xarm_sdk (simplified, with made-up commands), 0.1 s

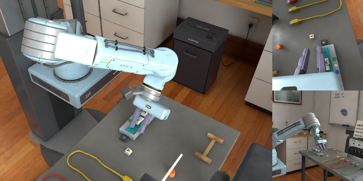R 504 -166 880, -2 -68 -73, -100 3 0, 22. Camera 820 -597 1529, -42 59 -69, 81 58 0
arm.set_servo_cartesian([503.6, -166.1, 879.6, 179.9, -43.2, -91.7])
arm.set_gripper_position(261)

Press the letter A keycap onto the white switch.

arm.set_servo_cartesian([512.7, -189.1, 871.7, 180.1, -42.8, -92.0])
